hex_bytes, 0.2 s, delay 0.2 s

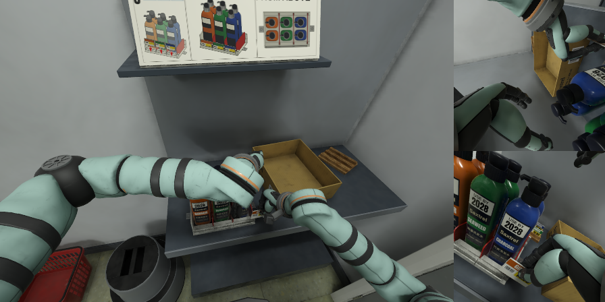R 117 515 294, -25 97 -3, -13 -1 99, 0, tips 12 32 104, 18 41 105, 3 44 105. L 45 353 350, -36 61 71, -88 2 -47, 63, tips 13 -2 105, 17 -78 105, 3 -77 105. Base. Head -11 38. Camera 1439, 1 67 75, 100 -1 0

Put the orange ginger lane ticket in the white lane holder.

A747668D66A47667B2FF4800800800800800800800800800800800800800800800368800800800800800800800800800800800800800800
